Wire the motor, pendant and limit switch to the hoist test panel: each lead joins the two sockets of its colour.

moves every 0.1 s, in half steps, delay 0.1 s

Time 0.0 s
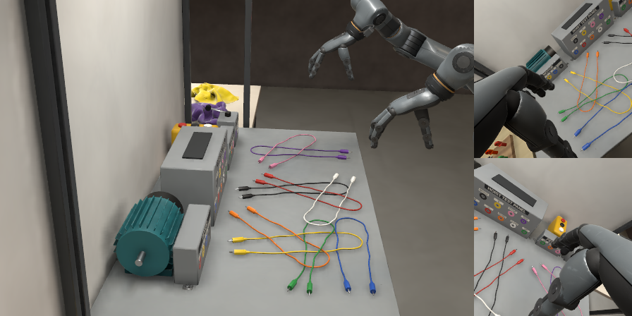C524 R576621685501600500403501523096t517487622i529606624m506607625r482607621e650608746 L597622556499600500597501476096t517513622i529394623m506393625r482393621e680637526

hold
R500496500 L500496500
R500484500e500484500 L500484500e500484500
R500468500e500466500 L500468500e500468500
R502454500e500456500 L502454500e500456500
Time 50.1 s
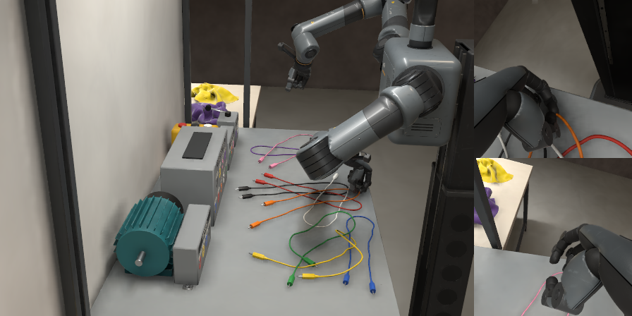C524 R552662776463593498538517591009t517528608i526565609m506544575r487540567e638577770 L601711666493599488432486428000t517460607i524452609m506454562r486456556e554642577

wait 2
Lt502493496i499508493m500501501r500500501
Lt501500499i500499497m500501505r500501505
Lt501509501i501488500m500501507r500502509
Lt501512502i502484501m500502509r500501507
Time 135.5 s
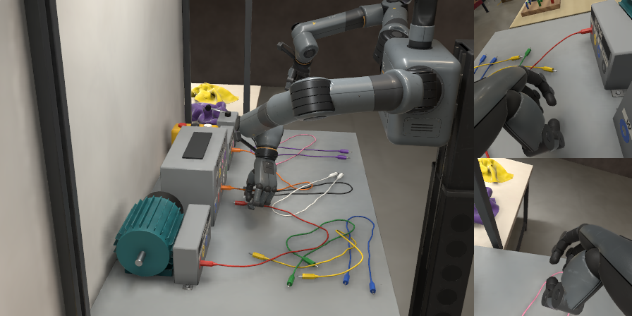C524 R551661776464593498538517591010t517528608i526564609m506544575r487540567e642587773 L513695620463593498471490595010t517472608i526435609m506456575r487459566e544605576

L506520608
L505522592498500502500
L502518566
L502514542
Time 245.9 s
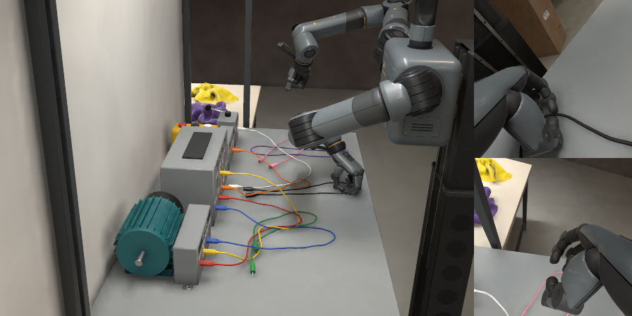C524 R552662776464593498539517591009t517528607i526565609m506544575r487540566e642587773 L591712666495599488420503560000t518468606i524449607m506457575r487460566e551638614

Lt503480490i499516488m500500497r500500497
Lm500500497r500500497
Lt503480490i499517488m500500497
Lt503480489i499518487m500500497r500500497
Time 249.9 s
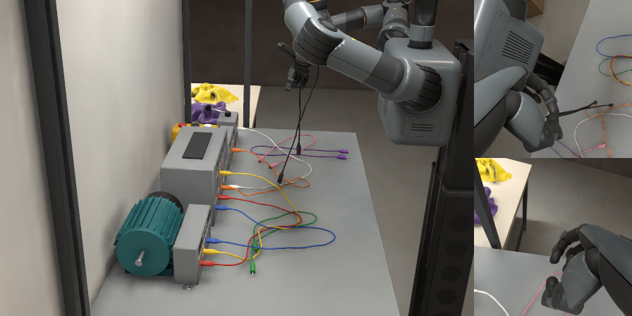C524 R552662776464593498539517591009t517528607i526565609m506544575r487540566e642587773 L558601667471589535425456550000t518463609i524451609m506455562r486457556e549573585

hold
hold
hold
hold
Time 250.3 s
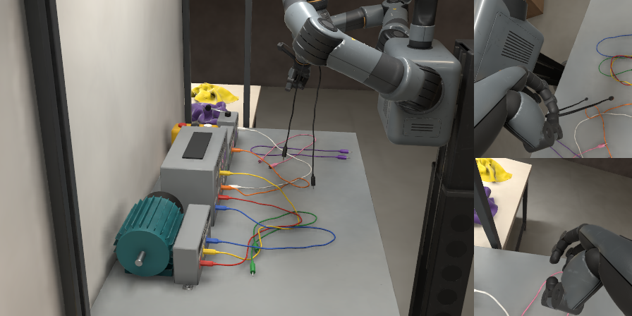C524 R552662776464593498539517591009t517528607i526565609m506544575r487540566e642587773 L558601667471589535425456550000t518463609i524451609m506455563r486457557e549573585

hold
hold
L500500500
hold
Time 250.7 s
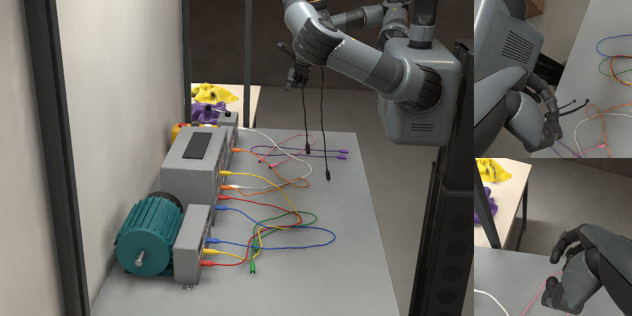C524 R552662776464593498539517591009t517528607i526565609m506544575r487540566e642587773 L558601667471589535425456550000t518463609i524451609m506455563r486457557e549573585

hold
hold
hold
hold
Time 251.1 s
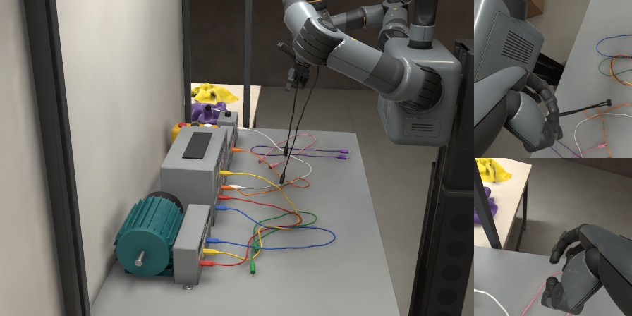C524 R552662776464593498539517591009t517528607i526565609m506544575r487540566e642587773 L558601667471589535425456550000t518463609i524451609m506455563r486457557e549573585

hold
hold
hold
hold
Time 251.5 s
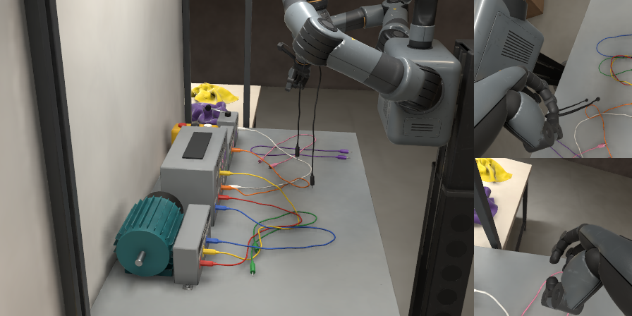C524 R552662776464593498539517591009t517528607i526565609m506544575r487540566e642587773 L558601667471589535425456550000t518463609i524451609m506455563r486457557e549573585

hold
hold
hold
hold
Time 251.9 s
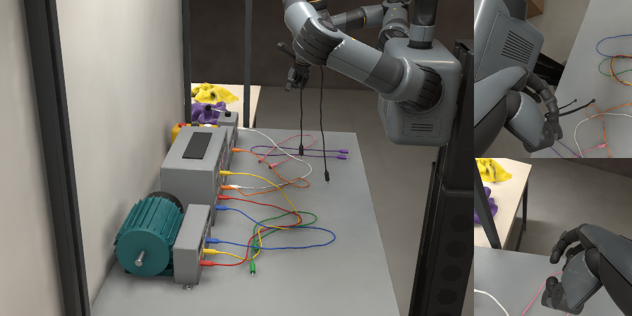C524 R552662776464593498539517591009t517528607i526565609m506544575r487540566e642587773 L558601667471589535425456550000t518463609i524451609m506455563r486457557e549573585

hold
hold
hold
hold
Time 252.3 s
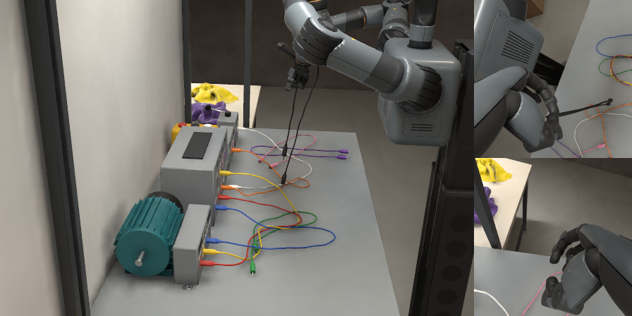C524 R552662776464593498539517591009t517528607i526565609m506544575r487540566e642587773 L558601667471589535425456550000t518463609i524451609m506455563r486457557e549573585

hold
hold
hold
hold
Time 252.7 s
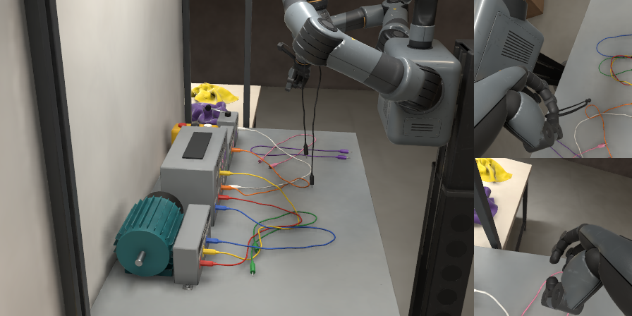C524 R552662776464593498539517591009t517528607i526565609m506544575r487540566e642587773 L558601667471589535425456550000t518463609i524451609m506455563r486457557e549573585

hold
hold
hold
hold
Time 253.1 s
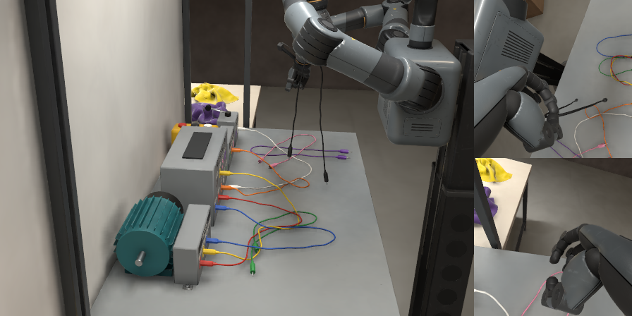C524 R552662776464593498539517591009t517528607i526565609m506544575r487540566e642587773 L558601667471589535425456550000t518463609i524451609m506455563r486457557e549573585

hold
hold
hold
hold
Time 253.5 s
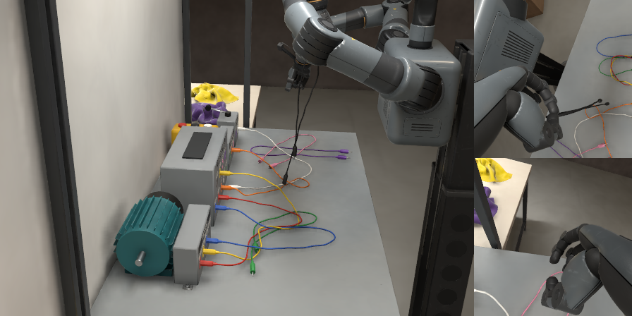C524 R552662776464593498539517591009t517528607i526565609m506544575r487540566e642587773 L558601667471589535425456550000t518463609i524451609m506455563r486457557e549573585

hold
hold
hold
hold
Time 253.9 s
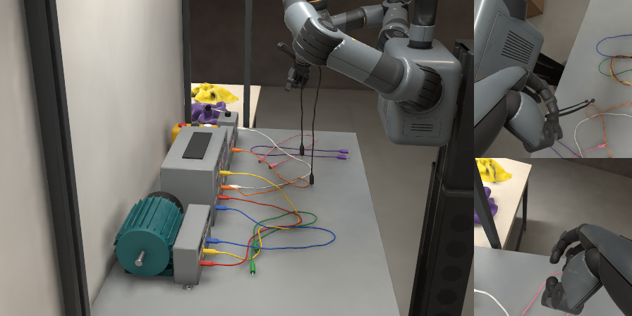C524 R552662776464593498539517591009t517528607i526565609m506544575r487540566e642587773 L558601667471589535425456550000t518463609i524451609m506455563r486457557e549573585

hold
hold
hold
hold
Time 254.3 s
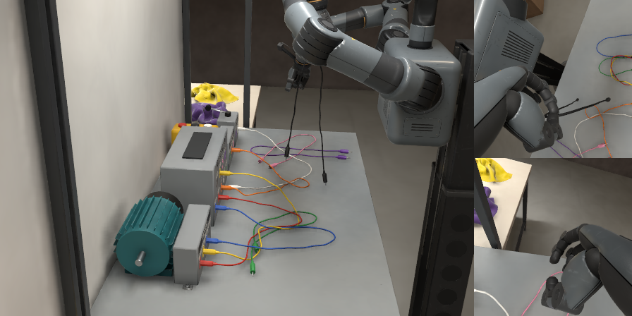C524 R552662776464593498539517591009t517528607i526565609m506544575r487540566e642587773 L558601667471589535425456550000t518463609i524451609m506455563r486457557e549573585

hold
hold
hold
hold
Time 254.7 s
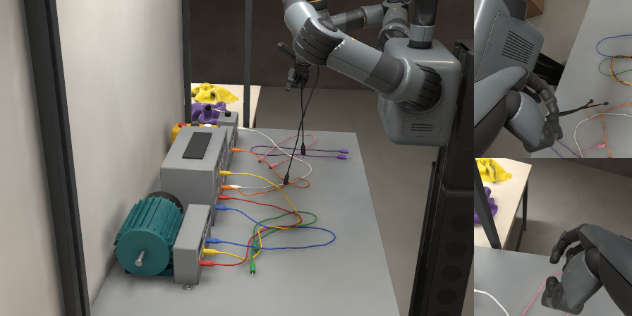C524 R552662776464593498539517591009t517528607i526565609m506544575r487540566e642587773 L558601667471589535425456550000t518463609i524451609m506455563r486457557e549573585

hold
hold
hold
hold
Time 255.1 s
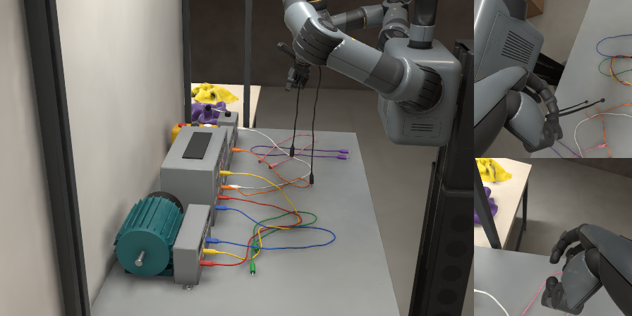C524 R552662776464593498539517591009t517528607i526565609m506544575r487540566e642587773 L558601667471589535425456550000t518463609i524451609m506455563r486457557e549573585

hold
hold
hold
hold
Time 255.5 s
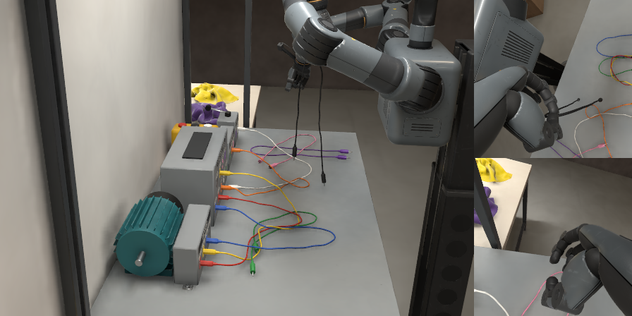C524 R552662776464593498539517591009t517528607i526565609m506544575r487540566e642587773 L558601667471589535425456550000t518463609i524451609m506455563r486457557e549573585

hold
L507500505
L515500513
L526500522
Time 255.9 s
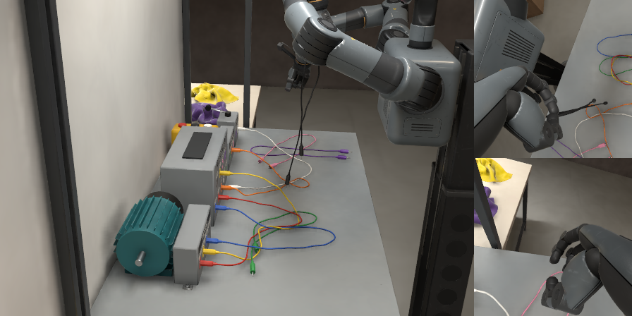C524 R552662776464593498539517591009t517528607i526565609m506544575r487540566e642587773 L558601668471589535425456550000t518463609i524451609m506455563r486457557e549573585

L533500527
L539500534
L548500540
L555500545
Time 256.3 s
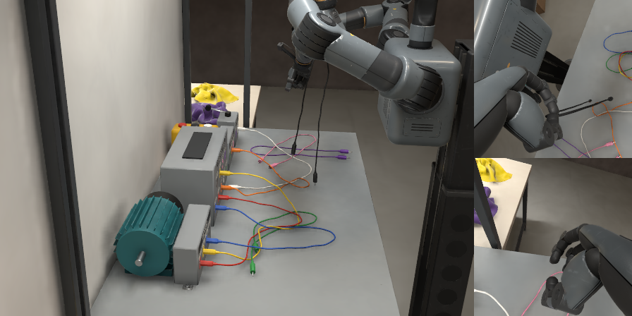C524 R552662776464593498539517591009t517528607i526565609m506544575r487540566e642587773 L568601676471589535425456550000t518463609i524451609m506455563r486457557e549570594

L557502547
L554508541
L547514534t501487493i499512491
L542520524500502498500
